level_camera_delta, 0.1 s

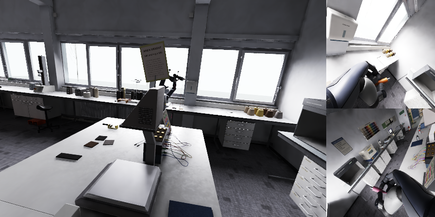R 230 89 2107, 91 38 19, 16 10 -98, 2, tips 18 34 106, 19 57 108, 7 44 64, -10 43 57, -22 41 52. L 442 88 2820, 66 38 -64, -66 -10 -74, 2, tips 18 -34 106, 19 -57 108, 7 -45 63, -10 -43 56, -22 -42 51. Base. Camera 761, 2 25 97, 100 -7 0

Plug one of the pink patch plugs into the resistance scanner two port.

R500500500500500500498t500504498i500496497m500500500r500500499l500500500 L500500500500500500499t501496498i501505497m500500500r500500500l500500500 B500500500
